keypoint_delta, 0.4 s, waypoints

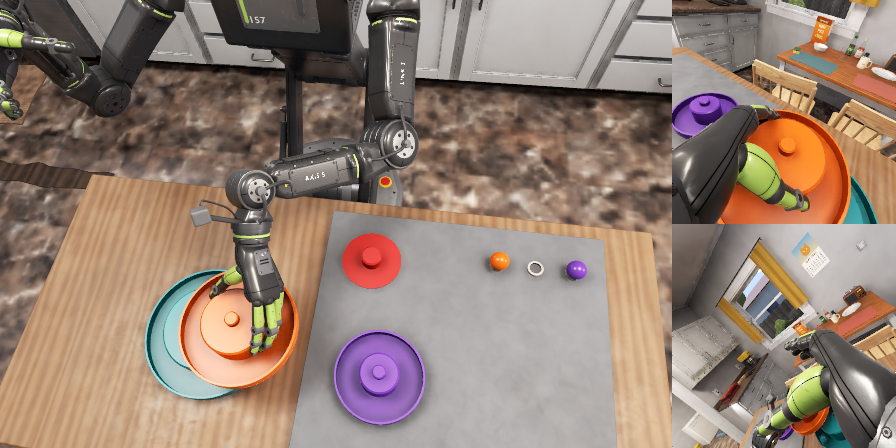R -470 497 504, 92 5 -40, -39 -17 -91, 96, tips 15 -12 123, 21 106 124, 4 106 125, -13 107 122, -28 104 102. L -246 802 223, -55 70 -46, -65 0 76, 96, tips 14 10 123, 21 -114 120, 4 -113 122, -13 -110 120, -28 -103 103. Base. Camera 939, -8 89 44, 100 9 0

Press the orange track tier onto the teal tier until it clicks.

R500500500500500500500500500 L428515506501500520474500511t500453499i499534507m500523503r501514503l500499499 B500500500
